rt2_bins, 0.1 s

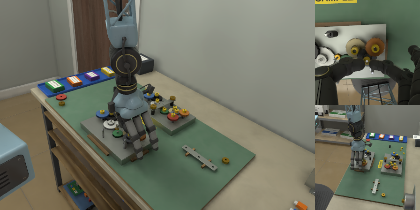R 533 -32 80, 11 -3 -99, -27 -96 0, 7, tips 0 -17 159, 30 95 176, 0 13 161, -30 95 176. Camera 47 -420 596, 72 44 -54, 57 -82 10

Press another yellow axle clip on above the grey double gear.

0 130 129 133 128 128 128 241 128 128 128 128 128 128 128 128 128 128 128 128
